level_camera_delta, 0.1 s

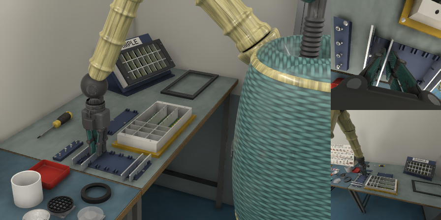R -216 753 1307, 0 100 0, 91 0 -41, 13. Base. Camera 790, 1 42 91, 100 -2 0

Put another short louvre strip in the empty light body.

R500500500500500500487 B500500500
